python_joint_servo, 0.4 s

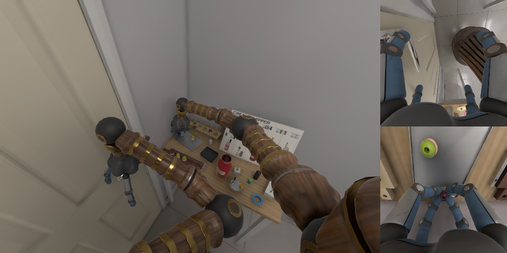R joints 16 72 -89 52 76 -72 -59, 877 -79 30, 9 11 -99, -9 99 10, 19, tips 0 -20 179, 20 0 179, 0 19 179, -18 0 179. L joints 105 -63 -98 137 -76 -115 33, 471 160 221, 0 0 -100, 0 -100 0, 195, tips 0 110 179, 110 0 179, 0 -110 179, -110 0 179. Torso joints 411. Base. Camera 120 -17 811, 72 -14 -68, -19 -98 0
right.servo_j([0.281, 1.250, -1.549, 0.906, 1.331, -1.253, -1.021])
right.gripper.move(0.019)
right.move_thumb(0.000, -0.020, 0.179)
right.move_index(0.020, 0.000, 0.179)
right.move_middle(0.000, 0.019, 0.179)
right.move_ring(-0.018, 0.000, 0.179)
left.servo_j([1.838, -1.100, -1.718, 2.389, -1.330, -2.003, 0.574])
left.gripper.move(0.195)
left.move_thumb(0.000, 0.110, 0.179)
left.move_index(0.110, 0.000, 0.179)
left.move_middle(0.000, -0.110, 0.179)
left.move_ring(-0.110, 0.000, 0.179)
torso.move(0.411)
base.move(0.000, 0.000, 0.000)

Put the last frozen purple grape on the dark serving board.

right.servo_j([0.307, 1.276, -1.567, 0.964, 1.348, -1.267, -0.989])
right.gripper.move(0.003)
right.move_thumb(0.000, -0.012, 0.175)
right.move_index(0.009, 0.000, 0.172)
right.move_middle(0.000, 0.006, 0.172)
right.move_ring(-0.006, 0.000, 0.172)
left.servo_j([1.838, -1.101, -1.720, 2.390, -1.332, -2.003, 0.574])
